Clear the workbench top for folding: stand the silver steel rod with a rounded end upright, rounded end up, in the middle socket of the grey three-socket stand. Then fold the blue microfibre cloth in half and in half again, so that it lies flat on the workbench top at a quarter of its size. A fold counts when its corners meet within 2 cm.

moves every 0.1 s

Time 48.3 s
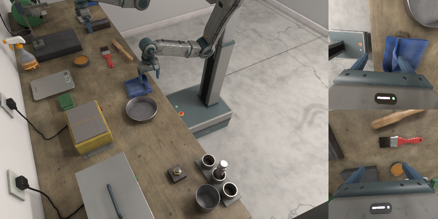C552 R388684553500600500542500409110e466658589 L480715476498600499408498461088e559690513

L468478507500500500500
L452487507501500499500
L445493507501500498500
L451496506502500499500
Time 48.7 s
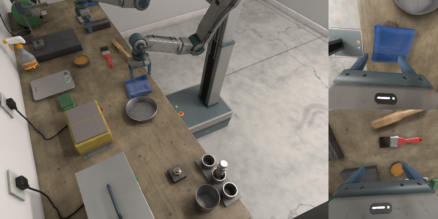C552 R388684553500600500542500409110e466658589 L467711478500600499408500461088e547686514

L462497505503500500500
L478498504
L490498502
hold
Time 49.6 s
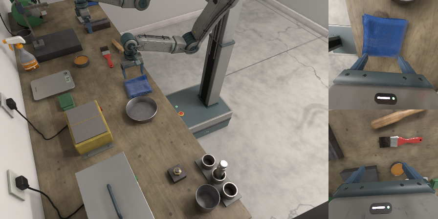C552 R388684553500600500542500409110e466658589 L459711479500600502408501461088e539682513

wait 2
L502505499
L502511499
L502520499499500500500
L502525500
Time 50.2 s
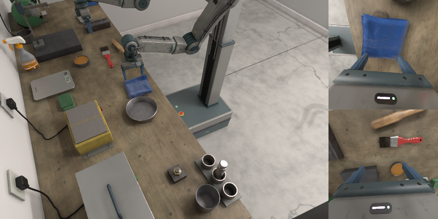C552 R388684553500600500542500409110e466658589 L459713479500600502408500461088e540682512

L502526500498500500500
L502523500
L501517500
L501512501
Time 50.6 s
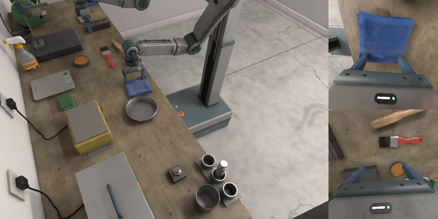C552 R388684553500600500542500409110e466658589 L459722479500600500408500461088e542683513

hold
L501503500
hold
hold
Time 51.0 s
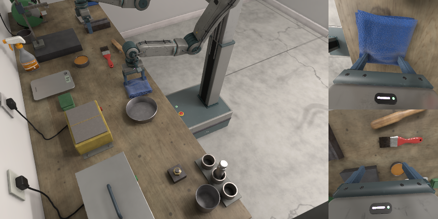C552 R388684553500600500542500409110e466658589 L459723479500600500408500461088e542683513

hold
L501495500
L501489500
L501476500
L501464498500500501508
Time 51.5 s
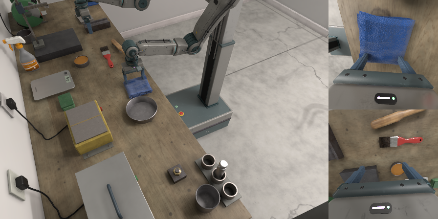C552 R388684553500600500542500409110e466658589 L459720479500600500408500461088e542683513

L503452492497500504500
L505446485494500506519
L508444479491500509500
L509447475490500510503
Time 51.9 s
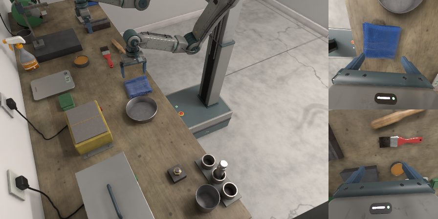C552 R388684553500600500542500409110e466658589 L460704474493600494408491461110e541683513

L509457477491500509500
L507468482493500507500
L504481489
hold
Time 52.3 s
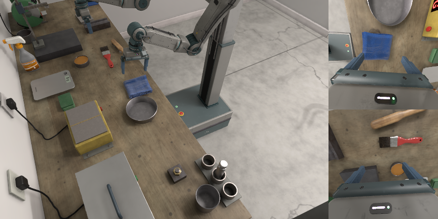C552 R388684553500600500542500409110e466658589 L462695469486598487409482462110e542683511

hold
hold
hold
L504504497501500499496
L507512493503500498484
